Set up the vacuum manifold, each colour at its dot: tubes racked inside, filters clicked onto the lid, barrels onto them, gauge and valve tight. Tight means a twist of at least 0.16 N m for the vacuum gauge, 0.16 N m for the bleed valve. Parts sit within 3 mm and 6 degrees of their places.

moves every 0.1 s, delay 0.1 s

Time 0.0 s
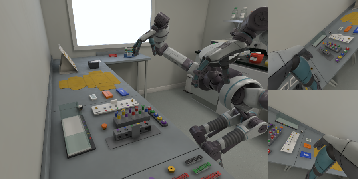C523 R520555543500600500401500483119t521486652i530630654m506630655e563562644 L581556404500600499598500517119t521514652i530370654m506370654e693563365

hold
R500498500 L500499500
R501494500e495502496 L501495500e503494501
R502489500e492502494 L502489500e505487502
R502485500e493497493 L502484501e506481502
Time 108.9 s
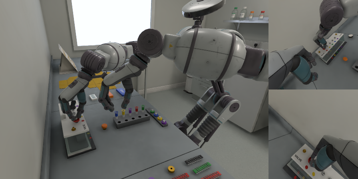C523 R435596401498600498423497436000t521544653i524569655m509555586e500547524 L487571381500600499599500517026t522465653i534419655m509419655e621533355

R499514500t502509498i502489497
R500506500t502510497i502488496
R500499500t502511497i502487495
R500496500t502512497i502486495
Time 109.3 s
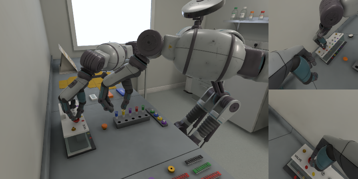C523 R435596401499600499423499436000t521544652i525569655m509555582e500547524 L486572381500600499599500517026t522465653i534419655m509419655e621533355

Rt502512496m500501499
R501499501t501507498i501493498m500501498
Rt501506498i501496498
Rt501505499i501496498
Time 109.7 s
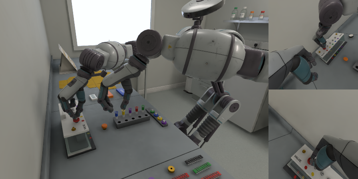C523 R435594401500600500423499436000t521548651i525564653m509556581e500546524 L486572381500600499599500517026t522465653i534419655m509419655e622533355

R502496502t500494502i498511502m500497511
R508484506t500490502i498514502e494488512
R519482514t500487501i498516501e487480526
R533492523500501500500t500487500i498513500m500502504e482482537
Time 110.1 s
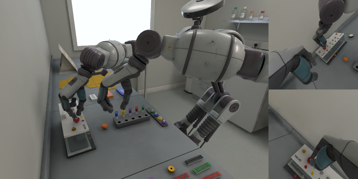C523 R437592402500600500423500436000t521544653i524572655m509553588e499544526 L486572380500600499599500517026t522465653i534419655m509419655e622533355

R541506529t500489500i498511500m500501502e482493543
R543511531501501499500i499507500m500501502e486502543
R543511530501501498500e489510538
R544511530501501498500
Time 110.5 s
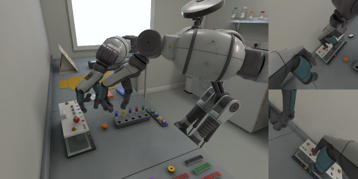C523 R452591413499600500422499437019t521530653i522586655m509554592e492540544 L486572381500600499599500517026t522465653i534419655m509419655e622533355

R544511530501501498500
R544509530500502499500
R544510530e495503527
R544511530501501499500e496501525
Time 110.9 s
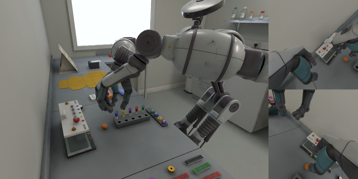C523 R470596425499600499421499439021t521529653i522587655m509554593e488544558 L486572381500600499599500517026t522465653i534419655m509419655e622533355

R543510530e498503520
R543510529501501499500e498505520
R544510529501502499500e499505516
R544512530e499507515 L500501500
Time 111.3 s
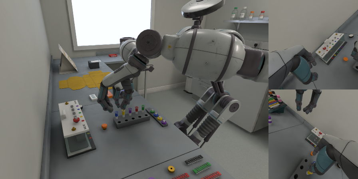C523 R488600438499600499420498440021t521529653i522587655m509554593e487545568 L486572381500600499599500517026t522465653i534419655m509419655e622533355

R544509529501501499500e499506515
R544511530e500507512
R543509529501501499500e500506510
R543510530501502499500e500507508
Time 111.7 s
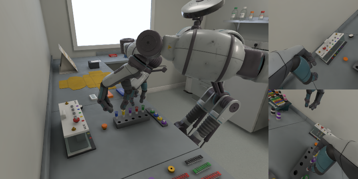C523 R507604451499600499419499442021t521529653i522587655m509554593e487548574 L486572381500600499599500517026t522465653i534419655m509419655e621533355

R542515529e501511504
R539521526e502514501
R530527520501501499500
R517530511
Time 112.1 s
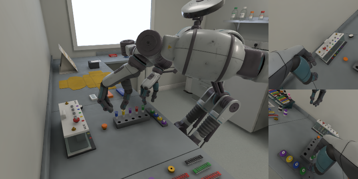C523 R524610463500600499417499444021t521529653i522587655m509554593e487552577 L486572381500600499599500517026t522465653i534419655m509419655e621533355

R507525504
R502513500
hold
hold
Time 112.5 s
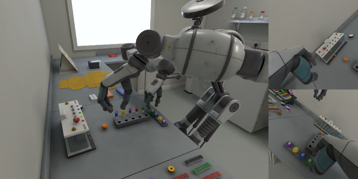C523 R529620466500600500417500444021t521529653i522587655m509554593e488559578 L486572381500600499599500517026t522465653i534419655m509419655e621533355

R500499500
hold
R500501500t500501500i500499500
R500508499
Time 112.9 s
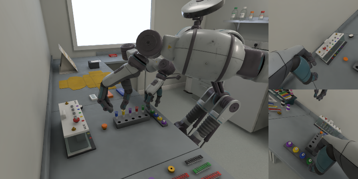C523 R529620466500600500417500444021t521529653i522587655m509554593e488559577 L486572381500600499599500517026t522465653i534419655m509419655e621533355

R499515499500500501500e501506498
R499518499i500499500e501507499
R500517500e502508500
R500511500
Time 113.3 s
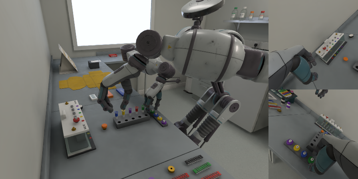C523 R528626465500600500417500444020t521530653i523586655m509554593e488561577 L486572381500600499599500517026t522465653i534419655m509419655e621533355

hold
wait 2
Rt500504500i500497500
Rt500505500i500495500
Rt500505500
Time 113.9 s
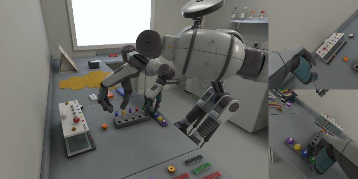C523 R529628465500600500417500444019t521531653i523585655m509554593e489563577 L486572381500600499599500517026t522465653i534419655m509419655e621533355

Rt500501500i501495500
Rt500503499i500496499m500500499
Rt501505498i501494498m500500497
R501492500m500499496
R501476500t500506499i501495499m500500496
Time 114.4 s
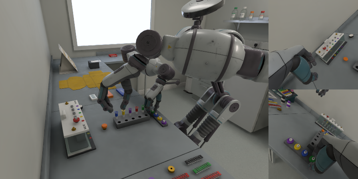C523 R528627465500600500417500444013t521534653i523581655m509554592e489563577 L486572381500600499599500517026t522465653i534419655m509419655e621533355

R496462498t500506499i501495499m500500496e496476499
R487455494t500507499m500500496e495468500
R478460490500498500500i501493499m500500496
R471474486500493499500t501508498i501492498m500500496
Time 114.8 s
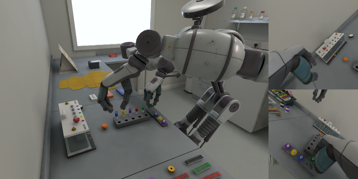C523 R526614464499600500417499444010t521536653i524580654m509554587e487554577 L486572381500600499599500517026t522465653i534419655m509419655e621533355

R464486483500490499500t501508498i501491498m500500497
R456491480500490500500t501510498i501490498m500501497e499489512
R451493478500490500500e499489509
R449494476499490500500i501490497m500501497e500492505
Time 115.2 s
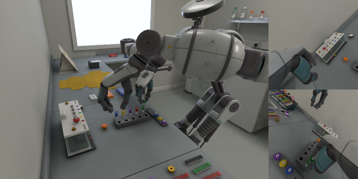C523 R512605457500600501424500435010t521536652i523579654m509554582e487548581 L486572381500600499599500517026t522465653i534419655m509419655e621533355

R449494476499490500500e500496501
R448493476499490500500e500496496
R448494476499490500500e500498492
R448493476499489500500e500498490
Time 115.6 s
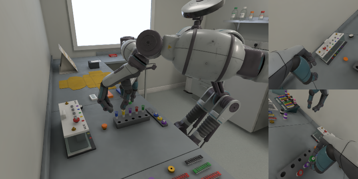C523 R491602447500600501435501424010t521536653i523579654m509555580e486545581 L486572381500600499599500517026t522465653i534419655m509419655e621533355

R449494476499489500500e500499486
R448494476499490501500e500500482
R448494476499490501500e501502477
R449494476499490501500e502503473
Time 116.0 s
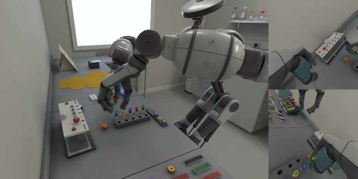C523 R469599437501600501447501415010t521536653i523579654m509555580e486543574 L486572381500600499599500517026t522465653i534419655m509419655e621533355

R449493476499490501500e503504468
R449495476499490500500e505506462
R449494476499490500500e507504456
R451494476499490501500
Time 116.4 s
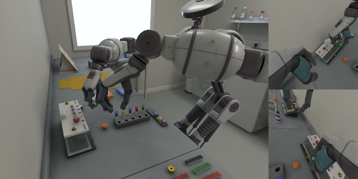C523 R448596427501600501461501408010t521536653i523579654m509555580e488545560 L486572381500600499599500517026t522465653i534419655m509419655e621533355

R457497479500491501500
R466501483500494501500e514495454
R477504489500496502500e511492467
R488503495e506496485
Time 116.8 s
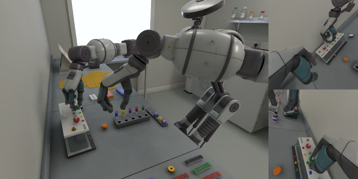C523 R430594419502600500473501404010t521536653i523579654m509555580e493545539 L486572381500600499599500517026t522465653i534419655m509419655e621533355

Re501499496
hold
Rt502511498m500501499
R500502500
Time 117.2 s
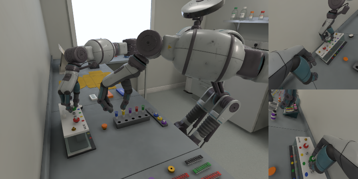C523 R427594417500600501474501403010t521536653i523579654m509555580e495543535 L486572381500600499599500517026t522465653i534419655m509419655e621533355

R501505501
R501507502
R500507501
R499506500
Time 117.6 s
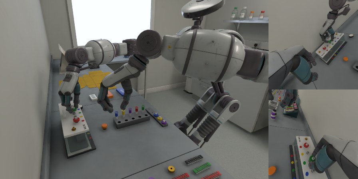C523 R427596418500600501474500403011t522537653i523579654m509556579e494544536 L486572381500600499599500517026t522465653i534419655m509419655e621533355

R500506499
R500506499
hold
hold
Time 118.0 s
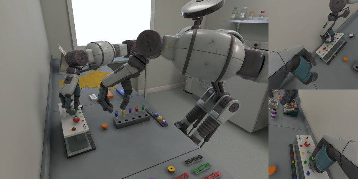C523 R427599418500600500474500403011t522537653i523579654m509556579e495546536 L486572381500600499599500517026t522465653i534419655m509419655e621533355

hold
Rt501506499i501494499
Rt500501500i500499500
Rt500499500i500501500
hold
Rt500499500i500501500
Rt500499500i500501500
Rt500496500i499504500
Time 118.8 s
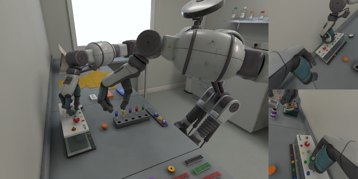C523 R427599418500600501474500403014t522535653i523581654m509556579e495546536 L486572381500600499599500517026t522465653i534419655m509419655e621533355

Rt500493500i499506500m500499506
Rt500495500i499505500m500500507
Ri500502500m500500507
R500498500m500500507
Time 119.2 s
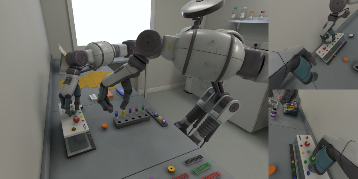C523 R427599418500600501474500403022t522529653i522587655m509556584e495546536 L486572381500600499599500517026t522465653i534419655m509419655e621533355

R500495500m500499503
R500493500m500500503
R500491500m500500503
R499492500
